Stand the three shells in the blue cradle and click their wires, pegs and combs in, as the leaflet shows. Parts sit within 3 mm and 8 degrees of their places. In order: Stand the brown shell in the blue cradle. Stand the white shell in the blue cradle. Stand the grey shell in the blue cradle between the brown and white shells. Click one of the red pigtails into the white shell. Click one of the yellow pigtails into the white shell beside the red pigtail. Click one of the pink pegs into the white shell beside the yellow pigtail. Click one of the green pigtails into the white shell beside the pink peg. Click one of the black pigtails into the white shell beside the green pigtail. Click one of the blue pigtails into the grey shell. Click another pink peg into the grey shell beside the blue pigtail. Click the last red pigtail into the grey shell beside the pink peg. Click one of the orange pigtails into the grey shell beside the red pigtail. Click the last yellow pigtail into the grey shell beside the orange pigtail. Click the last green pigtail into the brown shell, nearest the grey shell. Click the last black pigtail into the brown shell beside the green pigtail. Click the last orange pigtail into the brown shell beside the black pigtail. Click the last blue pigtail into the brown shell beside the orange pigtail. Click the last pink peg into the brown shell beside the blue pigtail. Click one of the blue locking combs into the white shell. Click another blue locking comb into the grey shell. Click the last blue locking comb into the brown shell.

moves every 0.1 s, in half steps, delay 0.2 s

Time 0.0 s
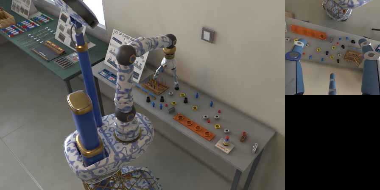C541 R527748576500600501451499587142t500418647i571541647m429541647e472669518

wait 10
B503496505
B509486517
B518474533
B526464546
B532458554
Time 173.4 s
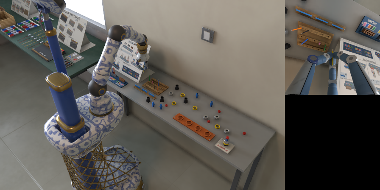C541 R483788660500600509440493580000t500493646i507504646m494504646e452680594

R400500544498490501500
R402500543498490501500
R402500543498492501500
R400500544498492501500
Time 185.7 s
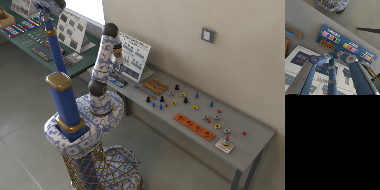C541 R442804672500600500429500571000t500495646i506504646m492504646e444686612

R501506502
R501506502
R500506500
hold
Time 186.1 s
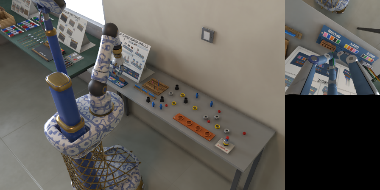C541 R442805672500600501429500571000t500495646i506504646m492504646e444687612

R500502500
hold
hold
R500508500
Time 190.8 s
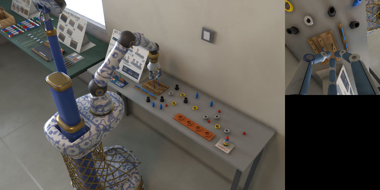C541 R507798638500600500400500508013t500486646i512507646m488507646e469686585

hold
hold
hold
R500514500
R499530498
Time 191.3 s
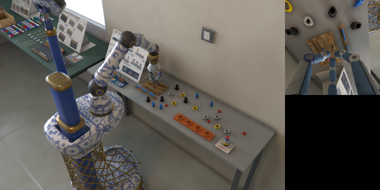C541 R507799638500600500400500509013t500486646i512507646m488507646e470686585

R499546498
R500554500
R500548500e516522521
R498534501e508514517
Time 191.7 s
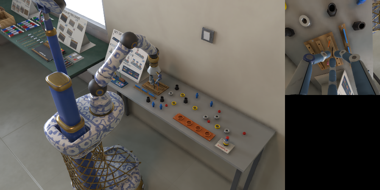C541 R507808638500600500400500509013t500486646i512507646m488507646e473690588

R498518501
hold
hold
Rt500502500i498499500m502499500
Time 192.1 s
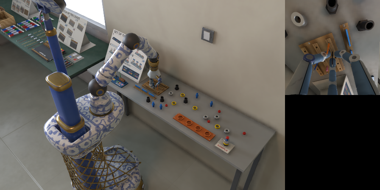C541 R507812638500600500400500509013t500486646i512507646m488507646e475692590

Rt500504500i496498500m504498500
Rt500504500
Rt500504500i496498500m504497500
Rt500504500i496498500m504497500
Rt500504500i496498500m504497500
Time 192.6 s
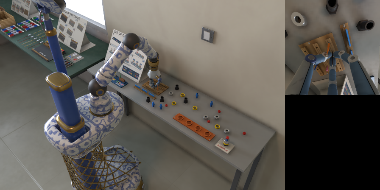C541 R507812638500600500400500509005t500490646i509505646m491505647e475692590

Rt500501500i498499500m501500500
Rt500503498i496498497m504498497
Rt500506496i492495494m508495494
Rt500508495i489494493m512493492
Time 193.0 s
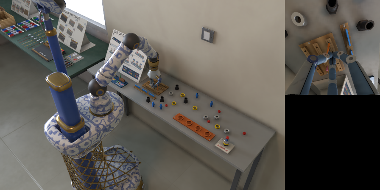C541 R507812638500600500400500509001t500491647i507504647m492504647e475692590

Ri490494494m510494494
hold
hold
R500482500
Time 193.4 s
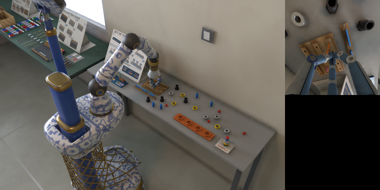C541 R507812638500600500400500509000t500493645i506504646m494503646e475692590

R499464498
R499442498
R500424500
R488416507500504500500
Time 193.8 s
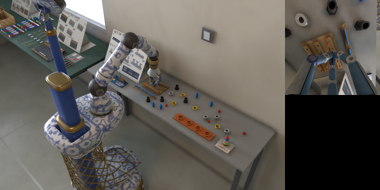C541 R507807638500600500400500509000t500493645i506504646m494503646e473690588

R467422516498508501500
R440446531498518501500
R417474543500530503500
R405494548501534502500
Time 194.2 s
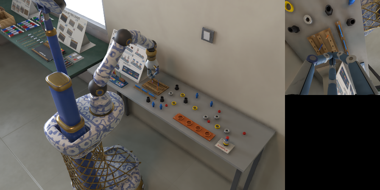C541 R500790641501600500401501516000t500493645i506504646m494503646e462681585

R403498547500532500500
R404498549500532500500
R404500549498532501500
R405500548501530502500
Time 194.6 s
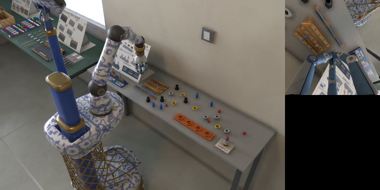C541 R479789652501600500408501540000t500493645i506504646m494503646e453679590

R405500548501530502500
R404500549501532502500
R408504548500532500500
R424522539500526500500
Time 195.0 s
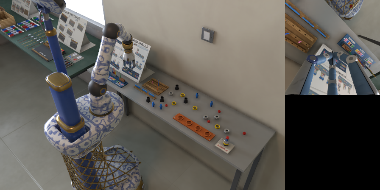C541 R458789662500600500420500560000t500493645i506504646m494503646e446679597

R447544526501518502500
R471556515
R486556508
R493544508
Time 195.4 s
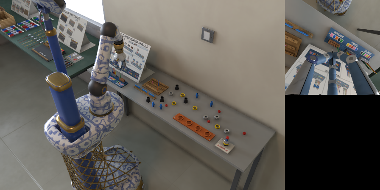C541 R446797668500600500429500571000t500493645i506504646m494503646e444682606

R495532506
R495518504
hold
hold
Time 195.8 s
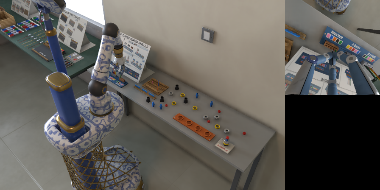C541 R444804670500600500429500571000t500493645i506504646m494503646e445686610

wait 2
R498500501
R498502504
R498506504
R500506503
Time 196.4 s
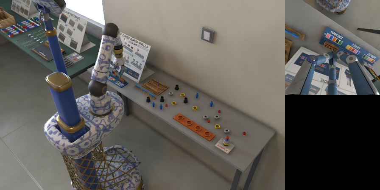C541 R444805670500600500429500571000t500493645i506504646m494503646e445686611

R501506502
R501506502
R500504500
R500502500
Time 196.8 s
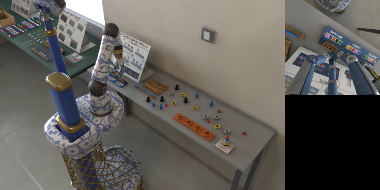C541 R444806670500600500429500571000t500493645i506504646m494503646e445687612

hold
hold
R499508498
R499518498
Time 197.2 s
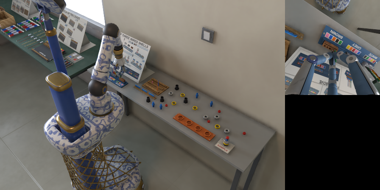C541 R444806671500600500429500571000t500493645i506504646m494503646e445687612

R499520498
R500516500
R500514500
R502516499
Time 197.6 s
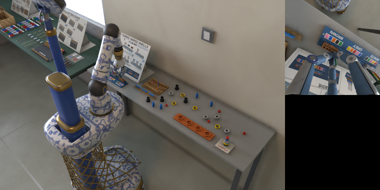C541 R444810670500600500429500570000t500493645i506504646m494503646e445688614

R502516499
hold
hold
R502510499t500504498i495497497m505497497
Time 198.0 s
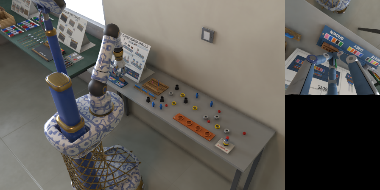C541 R444810670500600501429500570000t500492645i506503645m494503646e445689614

R500506497t500501500i499500500m501500500
Rt500499500i501500500m499500500
Rt500498500i501501500m499501500
R500506500t500497500i502501500m498501500
Rt500497500i503501500m498501500
Rt500497500i502501500m498501500
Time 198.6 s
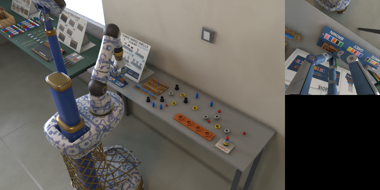C541 R444811670500600500429500570003t500490646i508504646m492504646e445689614

Rt500499500
Rt500499500i502502500m498502500
hold
R500496500t500499501i502502501
R500482500t500499501m499501501
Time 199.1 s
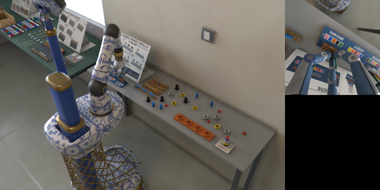C541 R444811670500600500429500571009t500487646i511506646m489506646e445689614

R502464499t500499501
R502442499
R505428496
R528436484500502500500
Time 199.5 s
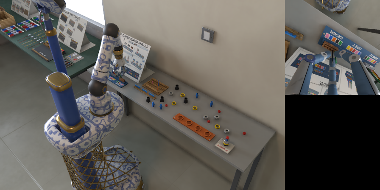C541 R444804670500600500429500571012t500486647i512507647m488507647e444686610

R557456469500506500500
R580476456500506500500
R591492450498506501500
R595500447498508501500
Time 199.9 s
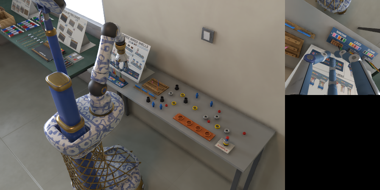C541 R455793664500600501431499573012t500486647i512507647m488507647e445680600

R595500447499508498500
R594500445499506498500
R593500446499506498500
R594500448500508500500
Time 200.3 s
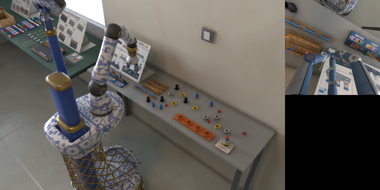C541 R475793653500600501435500576012t500486647i512507647m488507647e451679594

R594500448500508500500
R595500447499508498500
R594502448499508498500
R586506451499506498500
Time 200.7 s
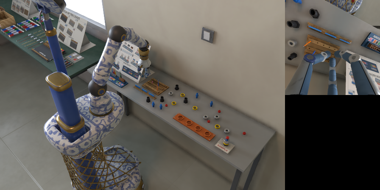C541 R496793642500600501440499580012t500486647i512507647m488507647e458681589

R575510457500506500500
R549520472
R521526489
R505518496
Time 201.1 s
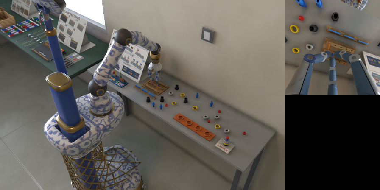C541 R511796633499600501443499582012t500486647i512507647m488507647e466684586

hold
hold
hold
hold
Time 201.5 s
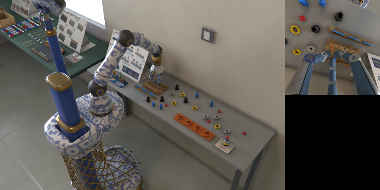C541 R512798632500600500443500582012t500486647i512507647m488507647e467685587

R500514500
R500530500
R500546500
R500554500
R500550500
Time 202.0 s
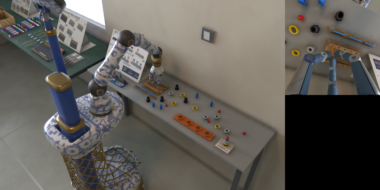C541 R512803632500600500443500582012t500486647i512507647m488507647e470688588

R500536500
R500516500
hold
R500500500
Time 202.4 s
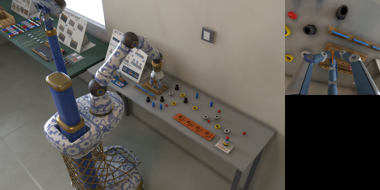C541 R512812633500600500443500582012t500486647i512507647m488507647e473691591

Rt500503500i498498500m503498500
Rt500505500i496497500m505497500
Rt500505500
Rt500505500i495498500m505497500
Rt500505500i495498500m505497500
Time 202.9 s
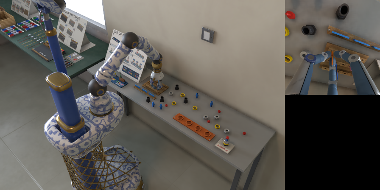C541 R512812633500600500443500582006t500489647i510506647m491505647e473691591

Rt500501499i499499499m502499499
Rt500504497i495497496m506497495
Rt500507495i491494493m510494492
Rt500509495i489494493m512493492
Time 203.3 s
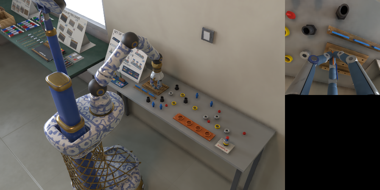C541 R512812633500600500443500582002t500492647i508505647m493504648e473691591

Rt500508496m510494494
hold
hold
R499482498
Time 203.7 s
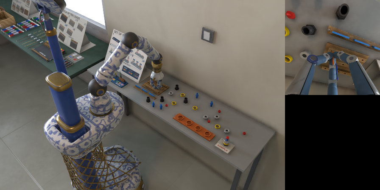C541 R512812633500600500443500582000t500493646i507504646m494503646e473691591

R499462498
R500438500
R498420501
R482416509
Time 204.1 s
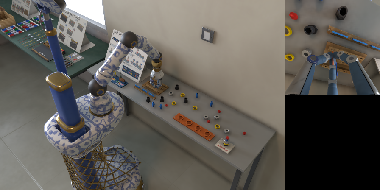C541 R512807632500600500443500582000t500493646i507504646m494503646e470688588

R461422522500496500500
R434450536498494501500
R411480548498492501500
R402496553498492501500
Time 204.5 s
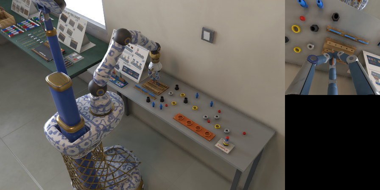C541 R506790636501600501442500581000t500493646i507504646m494503646e460680586

R402500553500492500500
R403500552500492500500
R403500552500492500500
R402500553501492502500
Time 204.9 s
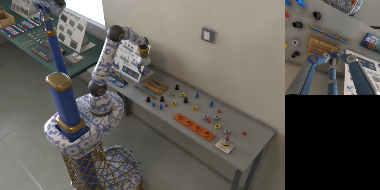C541 R485789647501600500437501578000t500493646i507504646m494503646e451678590

R402498553501492502500
R402500553500492503500
R405504550500492503500
R422520543500494500500
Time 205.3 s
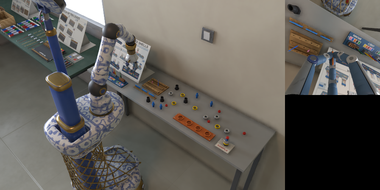C541 R463789658501600500432501574000t500493646i507504646m494503646e446678596

R440540531500496500500
R465554520501498502500
R485558509
R494548505
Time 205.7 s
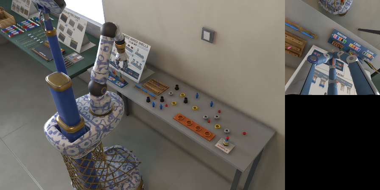C541 R448795666501600499429501571000t500493646i507504646m494503646e444682604

R495534506
R495518504
R498506501
hold
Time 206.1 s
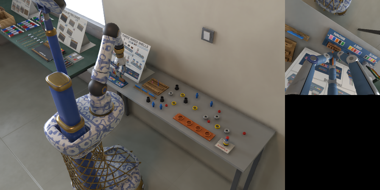C541 R446804668500600499429500571000t500493646i507504646m494503646e446685609

hold
hold
Ri490493494m510495495
R498500501
R500504503
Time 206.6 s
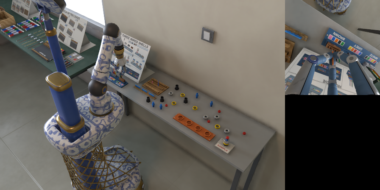C541 R446805668500600500429500571000t500493646i507504646m494503646e446685609

R501508504
R501508502
R500506500
R500508500
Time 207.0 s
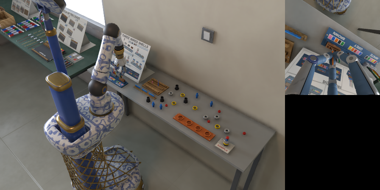C541 R446806669500600500429500571000t500493646i507503646m494503646e446686610

hold
hold
R500498497
R500490497
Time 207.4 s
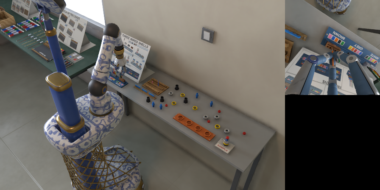C541 R446806669500600500429500571000t500493646i507503646m494504646e446686610

hold
R500494500
R500498500
hold
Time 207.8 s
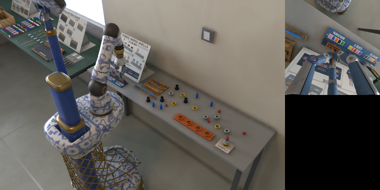C541 R446804668500600500429500571000t500493646i507503646m494503647e446686610

Ri490495494m509494494
hold
hold
R500502500502500499500
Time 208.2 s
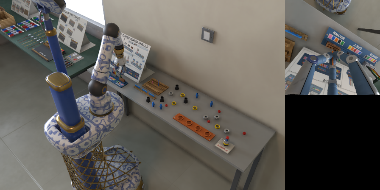C541 R446804669500600500429500571000t500493646i507503646m494503647e446685609

R500504500
R501506502503500500500
R500508503
R501508502
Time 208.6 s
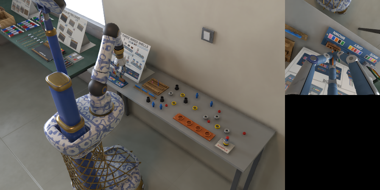C541 R446805669501600501429500571000t500493646i507503646m494503646e445685610

R501506502
R500504500
hold
hold
